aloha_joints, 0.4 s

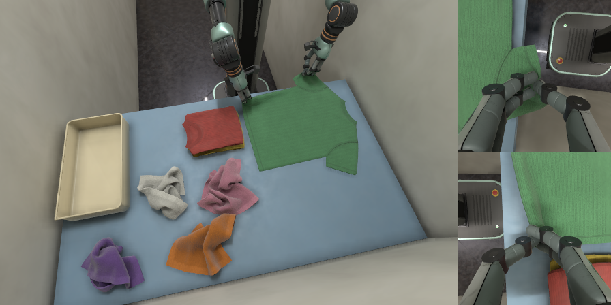R joints -10 -8 90 12 -76 -6, 373 -114 51, 8 33 -94, 100 2 10, 0, tips 0 -1 143, 12 -3 146, -12 8 146. L joints -24 -3 104 12 -75 -1, 290 170 51, 8 -24 -97, -100 -5 -7, 0, tips 0 6 146, 12 -4 147, -12 -5 147. Torso joints 881. Base. Camera 903 -288 760, -39 8 -92, 19 98 0
[-0.425, -0.044, 1.809, 0.208, -1.307, -0.024, 0.00, 0.000, 0.006, 0.146, 0.012, -0.004, 0.147, -0.012, -0.005, 0.147, -0.170, -0.136, 1.579, 0.207, -1.335, -0.110, 0.00, 0.000, -0.001, 0.143, 0.012, -0.003, 0.146, -0.012, 0.008, 0.146, 0.881, 0.000, 0.000, 0.000]

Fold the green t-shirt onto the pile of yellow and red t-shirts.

[-0.445, -0.042, 1.835, 0.213, -1.325, -0.030, 0.00, 0.000, -0.023, 0.126, 0.012, 0.019, 0.133, -0.012, 0.019, 0.134, -0.187, -0.136, 1.603, 0.211, -1.358, -0.105, 0.00, 0.000, 0.009, 0.138, 0.012, -0.011, 0.141, -0.012, -0.001, 0.142, 0.881, 0.000, 0.000, 0.000]
